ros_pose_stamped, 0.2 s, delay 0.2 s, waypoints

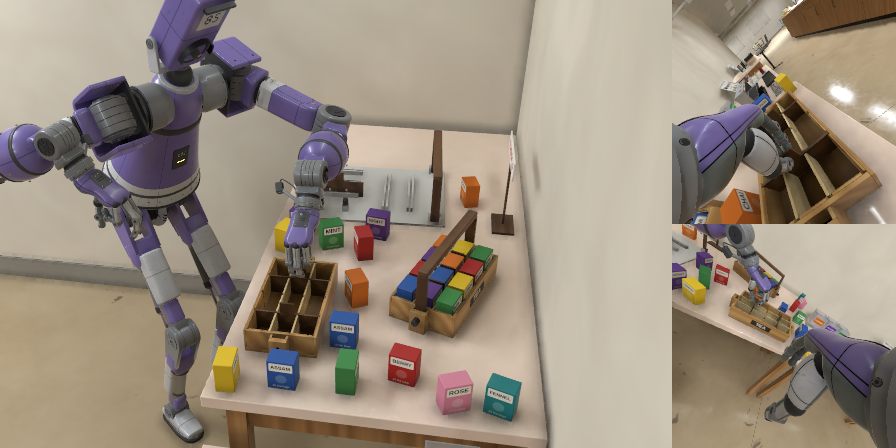R 340 -362 222, 0 0 -100, 92 39 0, 74, tips 15 2 124, 24 91 125, 6 91 125, -10 40 66. L 587 -62 81, 13 -4 -99, -50 86 -10, 10, tips 15 -37 123, 22 -62 125, 4 -62 127, -10 -40 67. Base. Camera 1619 -986 1064, -60 60 -53, 71 70 0
right_pose: {position: {x: 0.3398, y: -0.3616, z: 0.2222}, orientation: {x: 0.553, y: 0.833, z: 0.001, w: 0.000}}
right_gripper: {position: 0.0735}
right_thumb: {thumb_x: 0.0149, thumb_y: 0.0024, thumb_z: 0.1244}
right_index: {index_x: 0.0238, index_y: 0.0909, index_z: 0.1252}
right_middle: {middle_x: 0.0061, middle_y: 0.0910, middle_z: 0.1255}
right_ring: {ring_x: -0.0102, ring_y: 0.0403, ring_z: 0.0663}
left_pose: {position: {x: 0.5865, y: -0.0618, z: 0.0810}, orientation: {x: -0.261, y: 0.963, z: -0.035, w: 0.056}}
left_gripper: {position: 0.0099}
left_thumb: {thumb_x: 0.0151, thumb_y: -0.0369, thumb_z: 0.1235}
left_index: {index_x: 0.0218, index_y: -0.0619, index_z: 0.1252}
left_middle: {middle_x: 0.0038, middle_y: -0.0617, middle_z: 0.1265}
left_ring: {ring_x: -0.0099, ring_y: -0.0402, ring_z: 0.0665}
base: {forward: 0.0000, left: 0.0000, turn_left: 0.000}

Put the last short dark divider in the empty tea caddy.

right_pose: {position: {x: 0.3406, y: -0.3610, z: 0.2226}, orientation: {x: 0.554, y: 0.833, z: 0.003, w: -0.002}}
right_gripper: {position: 0.0733}
right_thumb: {thumb_x: 0.0145, thumb_y: 0.0025, thumb_z: 0.1241}
right_index: {index_x: 0.0237, index_y: 0.0910, index_z: 0.1252}
right_middle: {middle_x: 0.0061, middle_y: 0.0912, middle_z: 0.1255}
right_ring: {ring_x: -0.0102, ring_y: 0.0403, ring_z: 0.0664}
left_pose: {position: {x: 0.5879, y: -0.0602, z: 0.1017}, orientation: {x: -0.261, y: 0.963, z: -0.035, w: 0.056}}
left_gripper: {position: 0.0148}
left_thumb: {thumb_x: 0.0149, thumb_y: -0.0317, thumb_z: 0.1244}
left_index: {index_x: 0.0239, index_y: -0.0617, index_z: 0.1252}
left_middle: {middle_x: 0.0058, middle_y: -0.0617, middle_z: 0.1255}
left_ring: {ring_x: -0.0099, ring_y: -0.0402, ring_z: 0.0669}
